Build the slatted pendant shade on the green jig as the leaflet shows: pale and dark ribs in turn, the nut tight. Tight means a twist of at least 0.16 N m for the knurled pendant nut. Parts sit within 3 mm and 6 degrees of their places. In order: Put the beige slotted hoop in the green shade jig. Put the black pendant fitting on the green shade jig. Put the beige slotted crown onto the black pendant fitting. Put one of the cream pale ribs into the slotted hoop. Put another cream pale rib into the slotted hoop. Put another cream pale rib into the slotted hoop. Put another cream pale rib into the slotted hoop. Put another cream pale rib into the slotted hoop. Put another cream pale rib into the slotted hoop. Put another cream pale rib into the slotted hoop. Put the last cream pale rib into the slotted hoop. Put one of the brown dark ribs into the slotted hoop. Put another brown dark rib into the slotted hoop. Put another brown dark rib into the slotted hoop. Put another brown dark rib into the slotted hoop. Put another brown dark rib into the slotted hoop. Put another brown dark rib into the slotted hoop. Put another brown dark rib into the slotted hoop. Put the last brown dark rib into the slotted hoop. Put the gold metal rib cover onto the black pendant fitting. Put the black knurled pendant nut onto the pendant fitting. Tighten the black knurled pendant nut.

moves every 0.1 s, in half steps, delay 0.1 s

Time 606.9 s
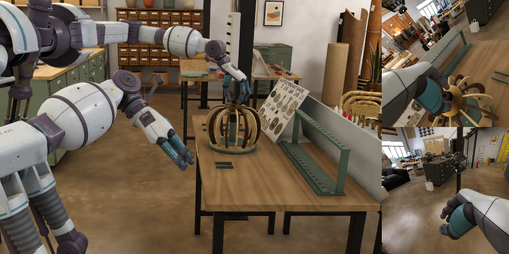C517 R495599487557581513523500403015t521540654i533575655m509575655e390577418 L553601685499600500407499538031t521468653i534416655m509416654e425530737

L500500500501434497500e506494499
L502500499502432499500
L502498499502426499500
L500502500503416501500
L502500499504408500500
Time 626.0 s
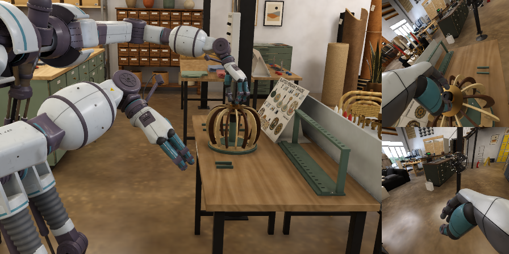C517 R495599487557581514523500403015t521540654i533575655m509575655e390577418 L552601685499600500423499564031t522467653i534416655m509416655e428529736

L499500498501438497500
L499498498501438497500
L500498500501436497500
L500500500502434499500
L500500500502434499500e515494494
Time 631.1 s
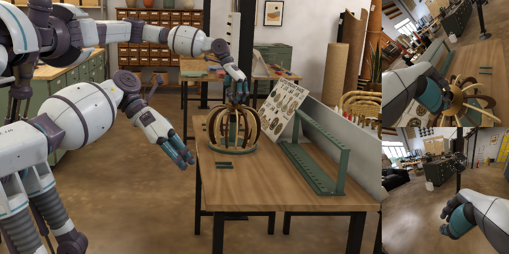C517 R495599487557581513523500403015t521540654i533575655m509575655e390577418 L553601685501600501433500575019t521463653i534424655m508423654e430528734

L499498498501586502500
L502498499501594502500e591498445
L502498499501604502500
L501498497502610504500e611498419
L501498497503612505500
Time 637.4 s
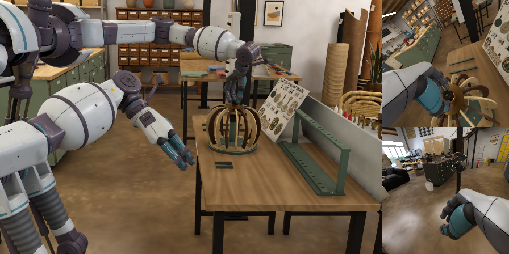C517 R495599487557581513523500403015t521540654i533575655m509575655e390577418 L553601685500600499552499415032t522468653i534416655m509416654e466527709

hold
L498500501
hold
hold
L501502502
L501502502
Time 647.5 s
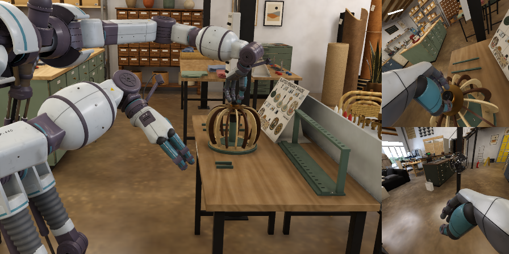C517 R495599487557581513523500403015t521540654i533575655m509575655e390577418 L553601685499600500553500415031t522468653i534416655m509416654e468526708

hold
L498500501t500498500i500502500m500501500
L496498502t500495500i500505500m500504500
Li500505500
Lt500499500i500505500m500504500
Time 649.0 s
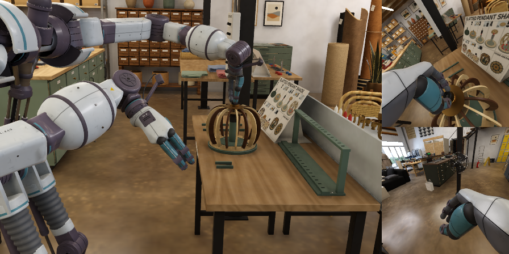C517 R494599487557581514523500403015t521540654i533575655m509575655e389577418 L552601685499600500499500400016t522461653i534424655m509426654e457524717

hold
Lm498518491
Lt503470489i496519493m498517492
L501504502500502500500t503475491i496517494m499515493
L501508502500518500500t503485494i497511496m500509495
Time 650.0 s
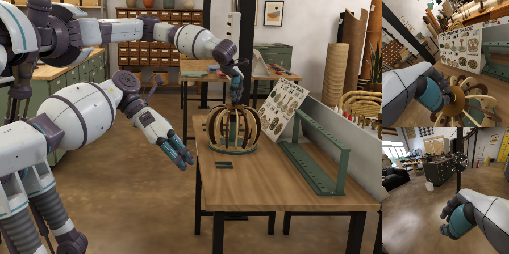C517 R494599487557581514523500403015t521540654i533575655m509575655e389577418 L552600686499600501450501414003t522453651i533430653m508429654e445526726

L500510500497530499500t503479491e471498518
Le487498509
Lt503477490i498512495m499512493
hold
Lt503478491m500513493
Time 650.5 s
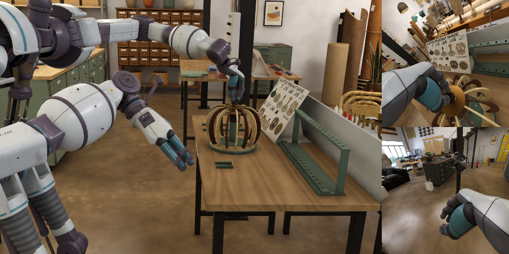C517 R494599487557581514523500403015t521540654i533575655m509575655e390578418 L553600686501600501438501421003t521453651i534430653m508429653e441525729

Lt503486495i498506497m500506496
Lt501502500i500495500m501495499
Lt500514502i500488501m501488501
L502508499t500517503i501487502m501487502
Lt500519504i500488502
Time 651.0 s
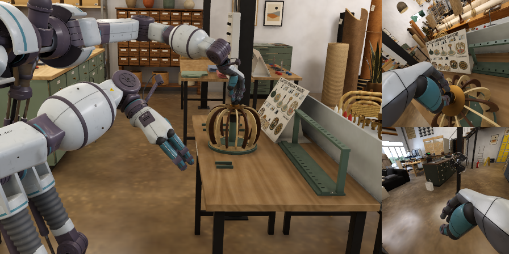C517 R494599487557581513523500403015t521540654i533575655m509575655e390578418 L553600686500600500438500421012t521454650i534422653m509421653e441525729

Lt501519504i499496501m500497501
Lt501507501i499500500
Lt500498500
L499502498t500495499
L501504497
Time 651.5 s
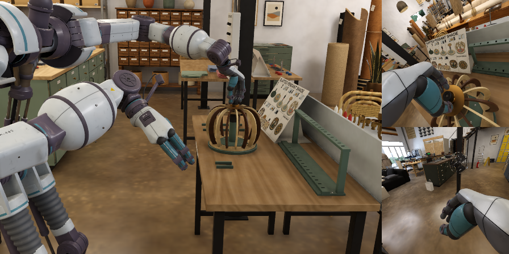C517 R495599487557581513523500403015t521540654i533575655m509575655e390578418 L552601686500600500439500421034t522470654i533416655m509416655e442525729

L503506496
hold
L502504499
L500502500
hold
hold
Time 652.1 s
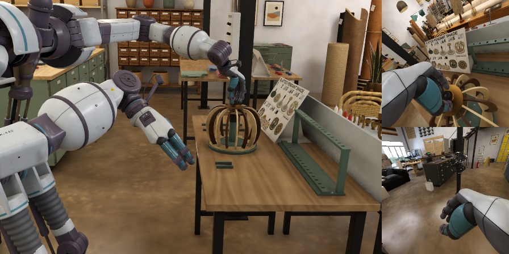C517 R495599487557581513523500403015t521540654i533575655m509575655e390578418 L553602685500600500439500421032t522468653i533416655m509416655e442525728

hold
L498502501t500498500i500503500m500504499
L496502502t500496500i500505500m500506499
hold
Lt499496500i500505500m500504500
L500500500t499497500i501500500m500504500
Lt500501500i500501500m500499500
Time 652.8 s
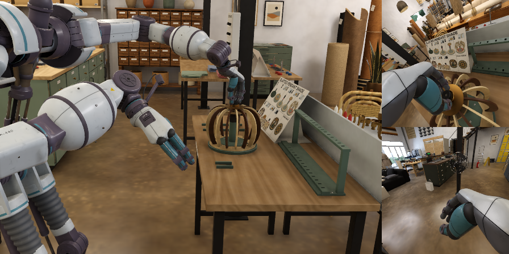C517 R495599487557581513523500403015t521540654i533575655m509575655e390578418 L552602685500600500439500421023t522464653i534420655m509421654e442525728

Lt501488497i499507498m500505498
Lt502477492i498513496m499511495
Lt502479494i498511497m499510496
L499500498t503477492i498512496m499511495
hold
Lt503477493i498514496m500512496
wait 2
L500500500501520502500
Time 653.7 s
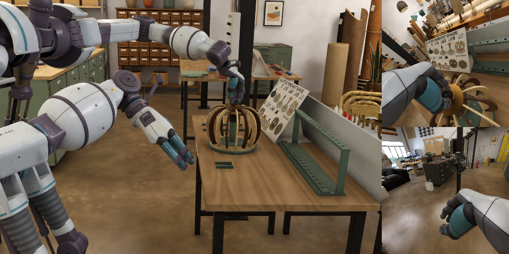C517 R495599487557581513523500403015t521540654i533575655m509575655e390578418 L552602685500600500439500421018t522461653i534422655m509424654e442526729

L500500500501542502500
L498500501500556500500
L497500499497564499500
L499500498497562499500t499473490i498516495m499511495
L501500497497552499500t496470488i497519493m499511494
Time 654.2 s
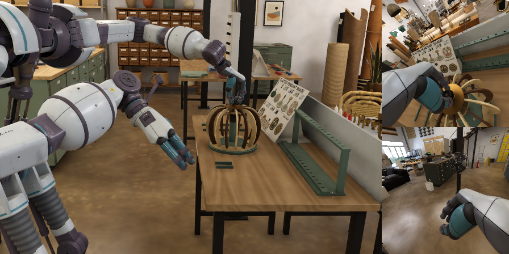C517 R495599487557581514523500403015t521540654i533575655m509575655e390578418 L552602686499600501414500448017t527461653i534421655m509426654e433528733

L500500496499530498500t495467486i497521492m500512494
L500498496499512498500t493468486i497522492
L502498495t492468487
Lt490469487
L502498495498504501500
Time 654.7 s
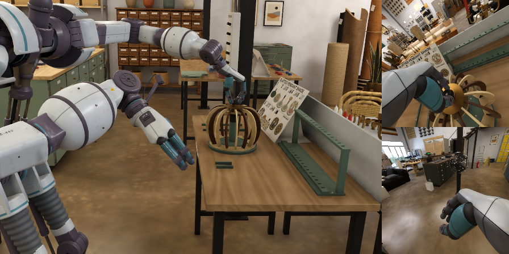C517 R495599487557581513523500403015t521540654i533575655m509575655e390578418 L552602686500600501405500470016t531459653i533419655m508427653e428529736

L502500495498512501500
L502500495498520501500t489469487i498523492
L502498495497526499500t488468487m500510495
L501498493497526499500t486468486
L501498493500518500500
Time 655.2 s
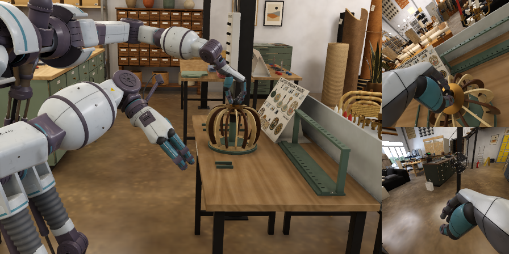C517 R495599487557581513523500403015t521540654i533575655m509575655e390578418 L552602686500600501402500482015t531459652i534420655m507428653e426529737

Lt485469486
hold
Lt483469486
Lt493477492i498517495m501507497
Lt495492498i499506499m500502499
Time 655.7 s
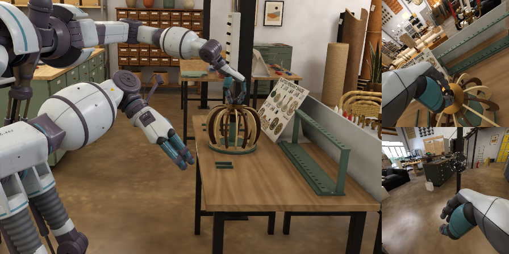C517 R495599487557581513523500403015t521540654i533575655m509575655e390578418 L552602686500600502401500486015t525459652i534420655m507428653e425529737

Lt507500500i499500500m500499500
Li499500500
Lt505500500i500500499m500498500
Li500500499
Lt501502499i500498499m500496500
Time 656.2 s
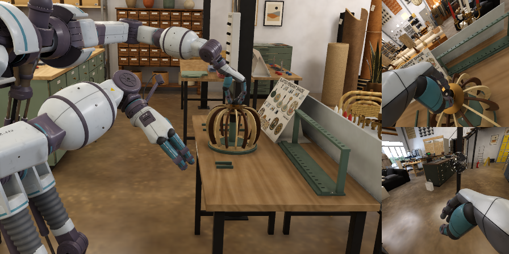C517 R495599487557581513523500403015t521540654i533575655m509575655e390578418 L552602686500600501401500487019t530461653i534417655m507428653e425529737

Lt498507500i500494500m501488501
Lt494512500i500492500m502482501
Lt493509501i500495500m502483501
Lt494504501i499500500m501494501
Lt496501500m501501501
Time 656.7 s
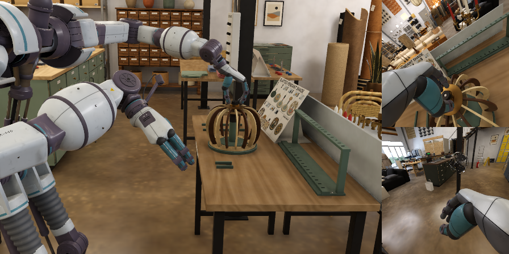C517 R495599487557581513523500403015t521540654i533575655m509575655e390578418 L552602685500600501401500488041t526472653i534410655m508410654e426529736

L501500502m500504500
hold
hold
hold
L500488500
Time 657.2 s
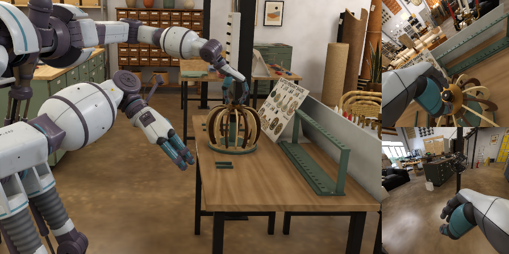C517 R495599487557581513523500403015t521540654i533575655m509575655e390578418 L552602685500600501401500488041t522473653i533412655m509412654e426529736

L499476503
L497462508
L494454514
L490450532
L487454552
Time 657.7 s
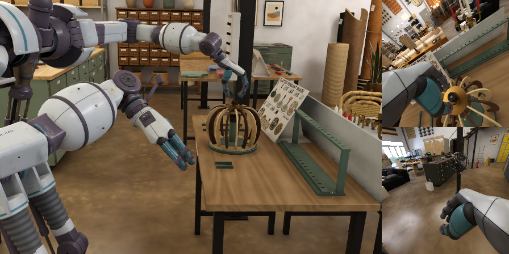C517 R495599487557581514523500403015t521540654i533575655m509575655e390578418 L551592689500600501401500488041t522473653i533412655m509412654e422529738

L479460572
L475464585
L474464593
L473464591
L475466585
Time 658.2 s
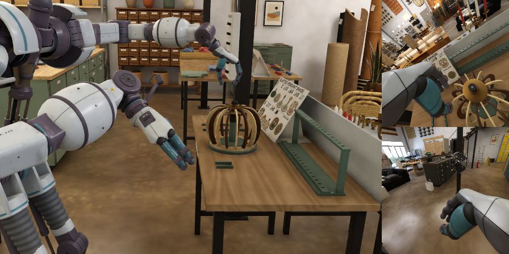C517 R495599487557581514523500403015t521540654i533575655m509575655e390578418 L546583708500600501401500488041t522473653i533412655m509412654e412531741

L477470577
L485476558
L492486536500500500500
L496494518
Re498500501 Le498508501
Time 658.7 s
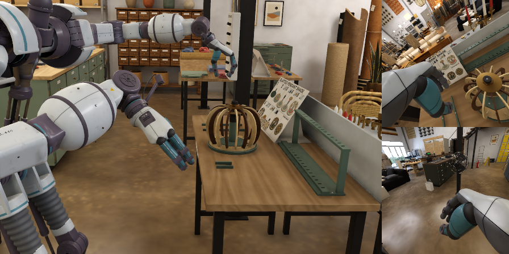C517 R495599487557581513523500403015t521540654i533575655m509575655e390578418 L541576724500600500401500488041t522473653i533412655m509412654e403532743

hold
hold
hold
hold
hold
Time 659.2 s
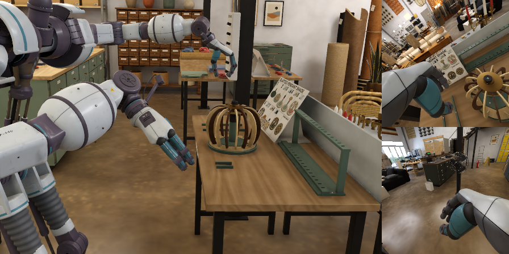C517 R495599487557581514523500403015t521540654i533575655m509575655e390578418 L541576724500600501401500488041t522473653i533412655m509412654e403533743

hold
hold
hold
hold
hold
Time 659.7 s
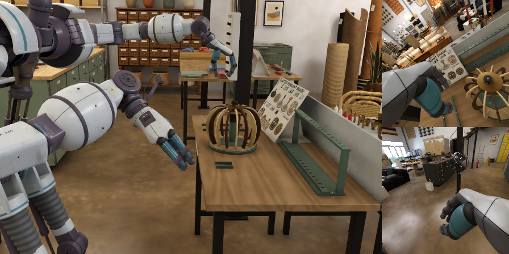C517 R495599487557581513523500403015t521540654i533575655m509575655e390578418 L541576724500600501401500488041t522473653i533412655m509412654e403533743

hold
hold
hold
hold
hold
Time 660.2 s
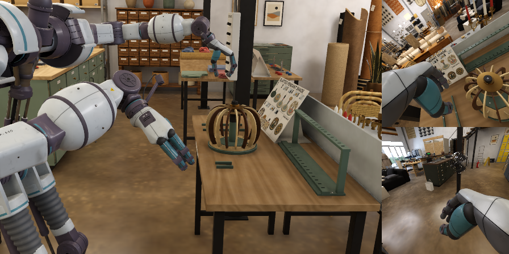C517 R495599487557581513523500403015t521540654i533575655m509575655e390578418 L541576724500600501401500488041t522473653i533412655m509412654e403533743

done
